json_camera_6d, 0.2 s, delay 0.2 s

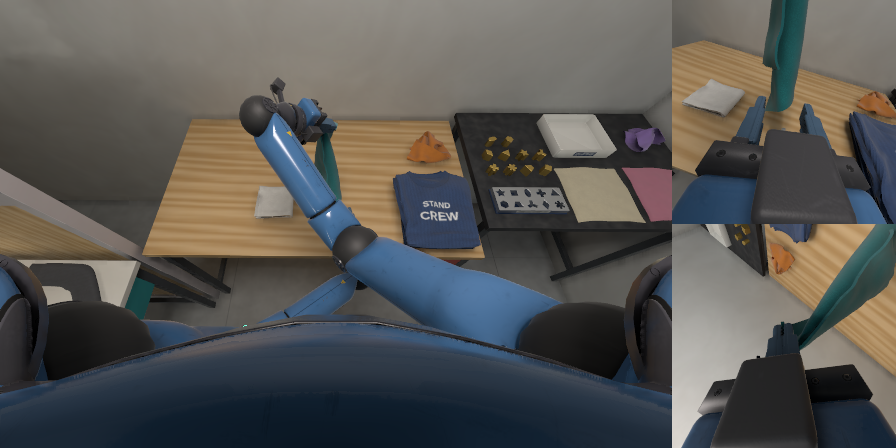R -18 -256 675, 58 -22 79, -62 51 60, 3. L 15 -31 840, -21 -78 59, 98 -19 10, 51. Base. Head 0 63. Camera 1742, 0 -45 -89
{"right": {"position": [-0.018, -0.256, 0.675], "rotation": [0.536, 0.830, -0.157, -0.618, 0.512, 0.597], "gripper": 0.003}, "left": {"position": [0.015, -0.031, 0.840], "rotation": [-0.036, -0.598, -0.800, 0.976, -0.192, 0.099], "gripper": 0.051}, "base": [0.000, 0.000, 0.000], "head": [0.001, 1.098]}

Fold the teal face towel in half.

{"right": {"position": [-0.018, -0.256, 0.675], "rotation": [0.535, 0.831, -0.156, -0.618, 0.510, 0.598], "gripper": 0.000}, "left": {"position": [0.015, -0.031, 0.839], "rotation": [-0.036, -0.598, -0.801, 0.976, -0.192, 0.099], "gripper": 0.051}, "base": [0.000, 0.000, 0.000], "head": [0.002, 1.098]}
